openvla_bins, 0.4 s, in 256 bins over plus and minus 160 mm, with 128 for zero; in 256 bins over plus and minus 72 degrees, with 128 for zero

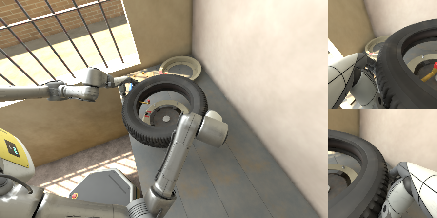R 162 72 701, -17 42 89, 62 -65 43, 100, tips 9 -6 133, 18 116 133, 6 103 135, -11 104 131. L -160 -74 860, 39 68 62, -47 73 -50, 97, tips 9 8 133, 21 -110 134, 6 -100 135, -11 -103 131. Base. Camera 768, -12 -59 -80

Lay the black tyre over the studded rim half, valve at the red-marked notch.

130 137 140 128 128 127 208 128 128 128 128 128 128 128 128 128 128 128 128 129 138 140 129 128 127 202 128 128 128 128 128 128 128 128 128 128 128 128 128 128 128
